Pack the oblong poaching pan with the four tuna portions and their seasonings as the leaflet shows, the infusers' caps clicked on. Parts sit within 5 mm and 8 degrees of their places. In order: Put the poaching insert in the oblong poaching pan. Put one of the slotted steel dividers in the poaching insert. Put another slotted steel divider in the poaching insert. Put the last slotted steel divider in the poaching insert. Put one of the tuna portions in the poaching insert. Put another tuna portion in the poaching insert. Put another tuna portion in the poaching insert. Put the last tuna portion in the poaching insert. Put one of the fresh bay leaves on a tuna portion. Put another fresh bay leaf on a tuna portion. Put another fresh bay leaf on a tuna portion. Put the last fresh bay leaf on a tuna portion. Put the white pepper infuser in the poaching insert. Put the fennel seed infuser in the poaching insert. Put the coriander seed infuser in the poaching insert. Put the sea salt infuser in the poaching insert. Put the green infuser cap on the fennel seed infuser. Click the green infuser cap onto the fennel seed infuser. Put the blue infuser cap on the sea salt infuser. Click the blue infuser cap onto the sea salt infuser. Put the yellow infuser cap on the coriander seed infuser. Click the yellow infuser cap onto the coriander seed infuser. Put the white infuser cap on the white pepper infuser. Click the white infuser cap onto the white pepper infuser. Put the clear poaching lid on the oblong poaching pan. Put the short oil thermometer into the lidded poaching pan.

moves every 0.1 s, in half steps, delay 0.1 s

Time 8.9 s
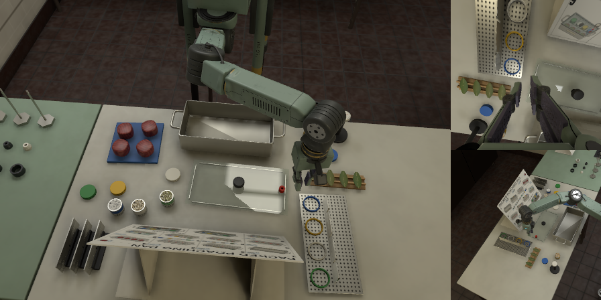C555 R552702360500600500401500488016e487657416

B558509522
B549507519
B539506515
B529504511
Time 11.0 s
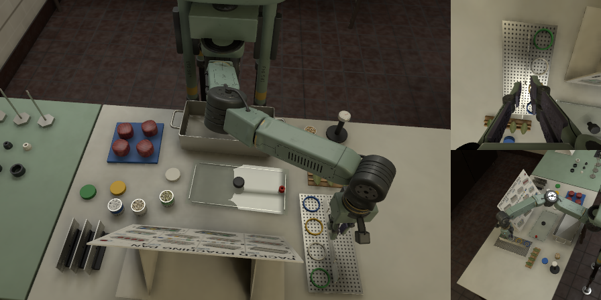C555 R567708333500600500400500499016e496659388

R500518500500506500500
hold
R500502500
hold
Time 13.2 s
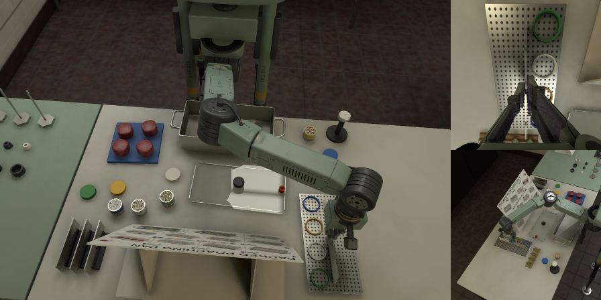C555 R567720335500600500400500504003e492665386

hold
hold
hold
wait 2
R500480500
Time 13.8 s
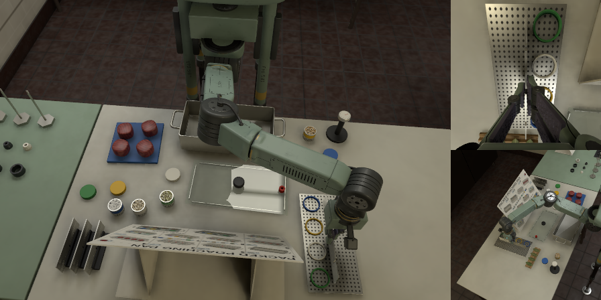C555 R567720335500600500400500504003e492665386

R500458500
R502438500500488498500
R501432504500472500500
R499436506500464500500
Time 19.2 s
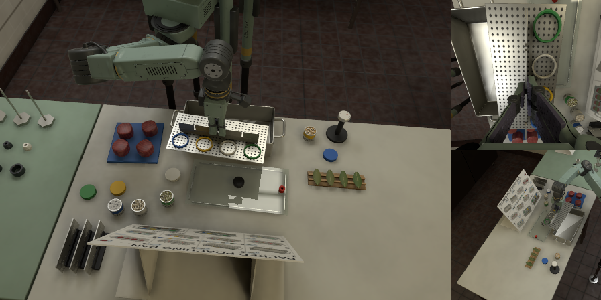C555 R492692402500600500483500401003e409656426

R500502506500494500500
R498514504500494500500
R498520502500494500500
R500518502
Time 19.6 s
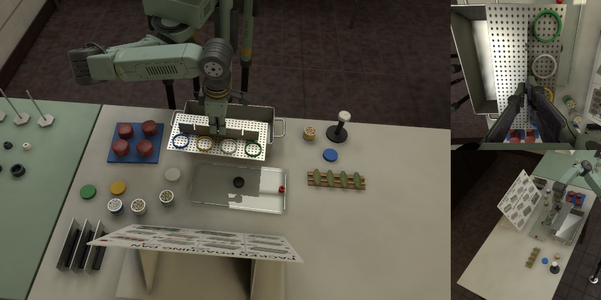C555 R492694403500600500487500401003e408658426

R500512502500496500500
R500504500
hold
R500498500
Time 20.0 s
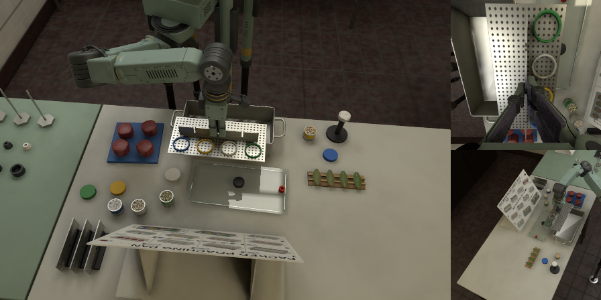C555 R492696403500600500489500401003e408659426

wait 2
R505498518
R513498539
R520498561
R523498573
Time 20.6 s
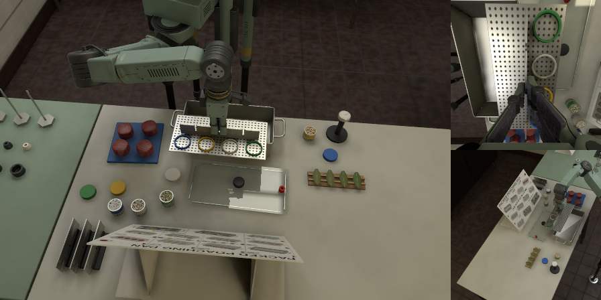C555 R493696406500600500489500401003e408658426

R523500573
R521500565
R518500553
R513502537
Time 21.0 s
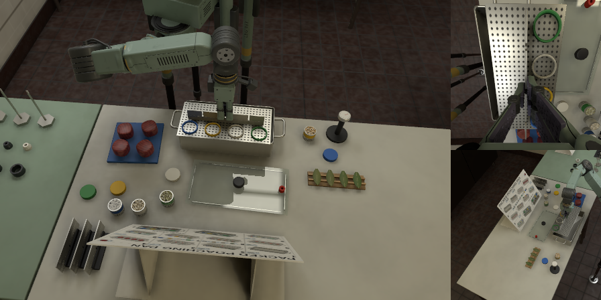C555 R498697422500600499489499401003e410654427

R505508520
R502512506
R500514500
R500516500
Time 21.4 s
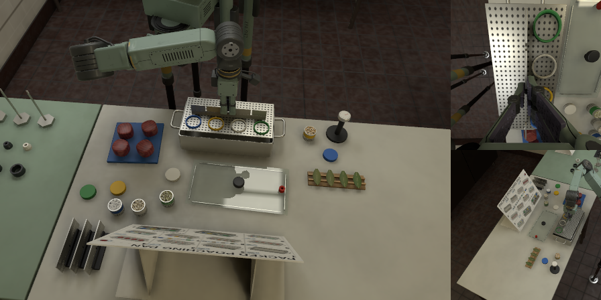C555 R499699426500600500489500401003e410654427

R500522500
R500528500
R500542500
R500552500
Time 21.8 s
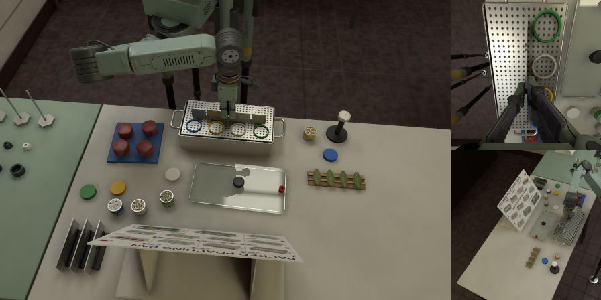C555 R499705426500600500489500401003e410657426

R500556500
R500546500
R500534500
R498520500
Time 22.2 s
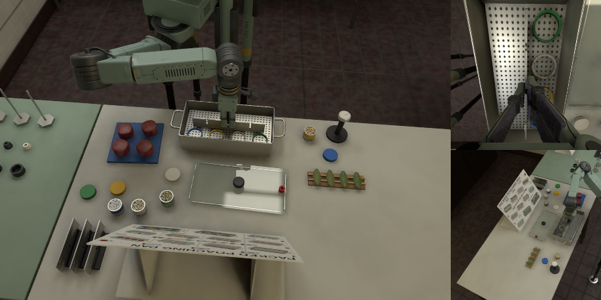C555 R499716425500600500489500401003e409660424

R500508502
hold
hold
hold
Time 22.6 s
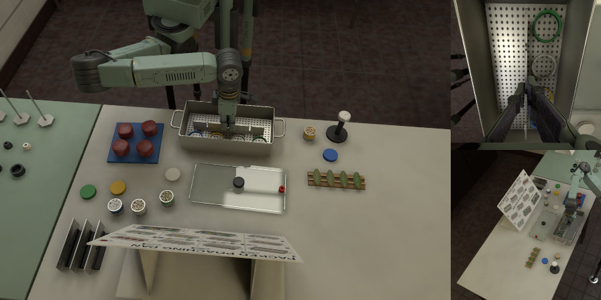C555 R499718426500600500489500401003e409661424

hold
R500500506
R499502510
R499504510
R498504504
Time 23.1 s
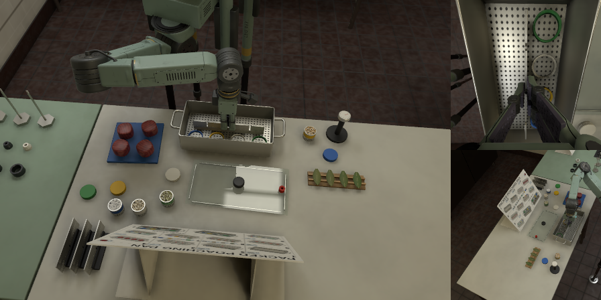C555 R499719427500600499489499401003e409661424

R500502504
R500502504502500500510
hold
hold
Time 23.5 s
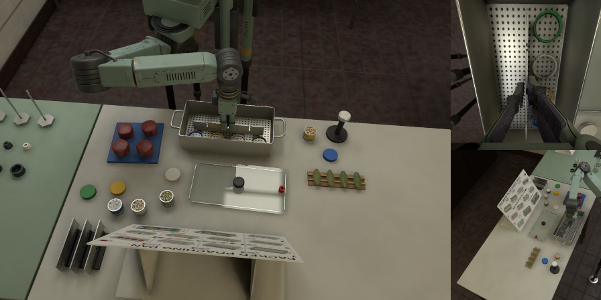C555 R499719427500600500489500401013e409661424

hold
R500498500
R500480500
R500462500
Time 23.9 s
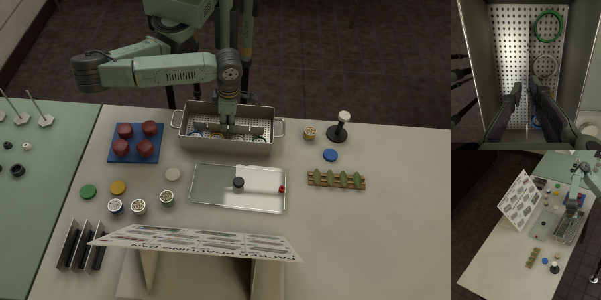C555 R499718427500600500489500401016e409661424

R500448500
R500444498
R496448494500504500500
R487458487500512500500
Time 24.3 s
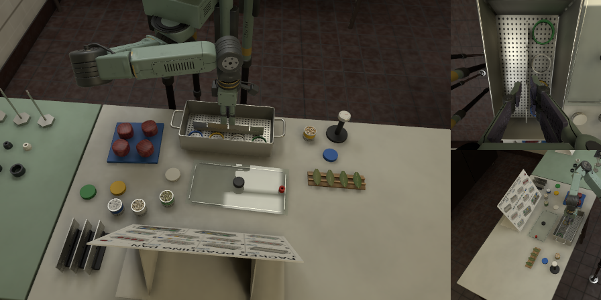C555 R499708427500600500489500401016e409658425

R470464470500520502500
R454462451500528500500e468498524
R439462436500534500500
R431464427500536500500
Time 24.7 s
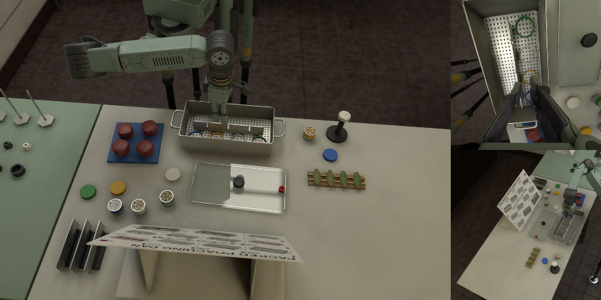C555 R490699418500600500470500404016e403656431

R426468423500536502500
R424472421500536502500
R424478421500538500500
R424482419498538500500
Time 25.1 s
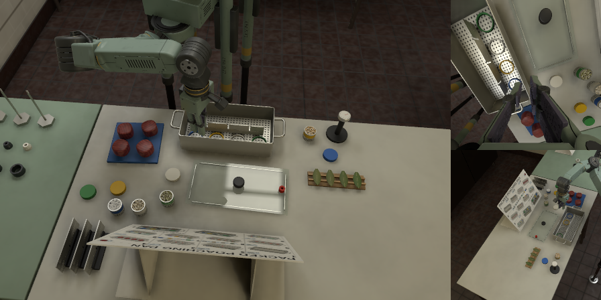C555 R475693402501600501446501416016e395656438

R422488419498538502500
R424494419498536502500
R424498417498536502500
R424502419500536500500
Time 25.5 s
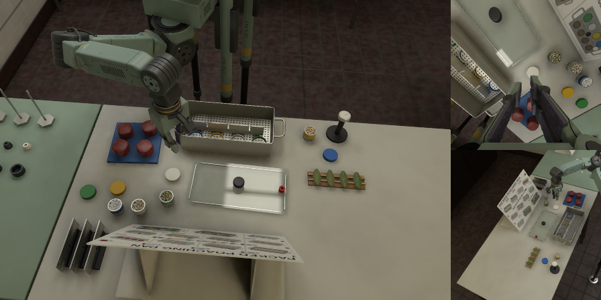C555 R459691385500600500426500432016e393656441

R422506417500538500500
R422510417498538502500
R424514419498538502500
R424518419498538502500
